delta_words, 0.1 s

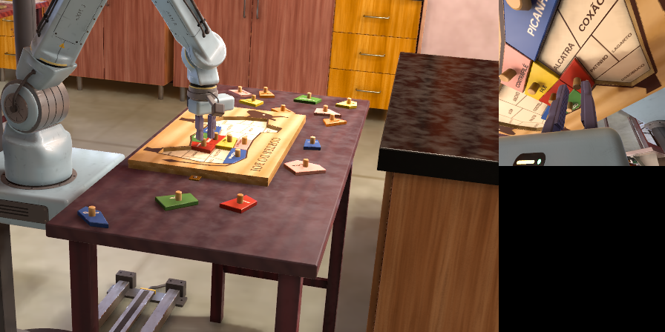R -84 525 1617, 1 100 0, -79 0 -61, 20. Base. Camera 575, 2 35 94, 100 -5 0

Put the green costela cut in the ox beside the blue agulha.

R left 2 up 35 near 1
